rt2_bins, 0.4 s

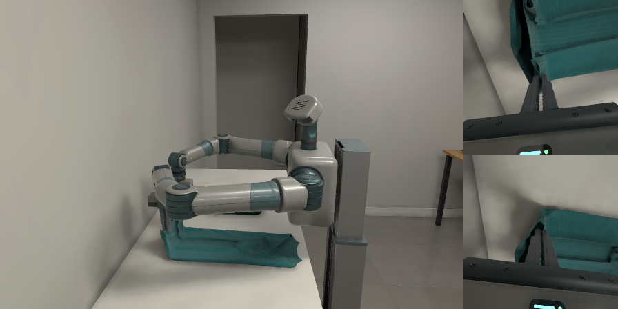R 639 -85 123, 0 3 -100, -100 0 0, 3. L 643 99 125, 0 -3 -100, -100 0 0, 7. Base. Camera 171 1344 819, 14 -95 -27, -99 -14 -1

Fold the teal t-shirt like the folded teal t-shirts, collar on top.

0 128 128 128 128 127 128 253 128 128 129 128 128 128 240 128 128 128
